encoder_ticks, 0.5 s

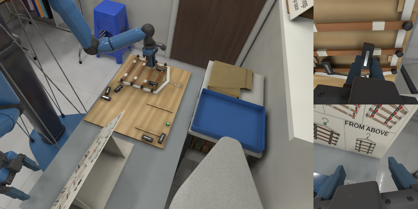R joints 54 -6 135 26 -111 -66, 345 -428 176, 48 4 -88, 38 -91 17, 94. L joints 32 12 99 6 -102 138, 479 434 76, 18 -1 -98, 21 98 3, 21. Torso joints 670. Base. Camera 770 -510 920, -14 60 -78, 94 33 8
2667,1984,3582,2347,785,1293,94,2407,2185,3173,2114,883,3613,21,670,0,0,2048

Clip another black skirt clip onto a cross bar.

2667,1984,3582,2347,785,1293,94,2453,2184,3138,2127,921,3705,0,670,0,0,2048
